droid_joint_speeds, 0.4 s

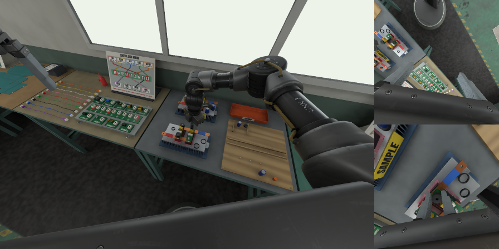R joints 88 10 -109 79 -71 2 42, 558 -108 946, 0 0 -100, -89 -46 0, 24. L joints 161 37 -130 114 -80 51 165, 400 320 1362, 0 0 -100, -22 98 0, 110. Torso joints 844. Base. Camera 125 -11 1533, 61 -8 -79, -14 -99 0

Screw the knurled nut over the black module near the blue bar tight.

[0.13, -0.07, -0.29, 0.02, 0.25, 0.16, -1.53, 0.65, -0.01, 0.00, 0.00, 0.01, 0.01, -0.01, 0.02, 0.00, 0.004, 0.000, 0.000, 0.000]
